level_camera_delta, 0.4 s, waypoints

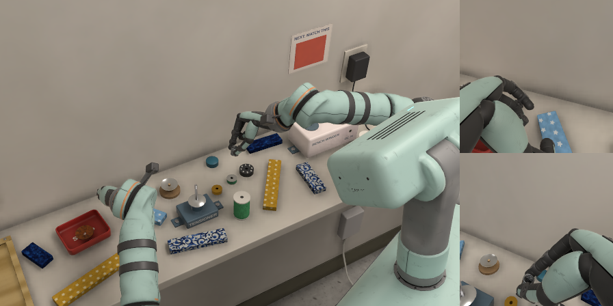R 10 823 909, -49 82 -28, -49 0 87, 4, tips 13 24 105, 14 45 106, 5 36 59. L -231 922 844, 21 79 57, 96 -6 -27, 28, tips 13 -12 91, 13 -67 92, 5 -36 62. Camera 974, 0 68 73, 100 0 0

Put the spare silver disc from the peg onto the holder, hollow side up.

R500500500500500500496t500505499i500499498m500500500 L581505559504524506500t500500500i500500500m500500500
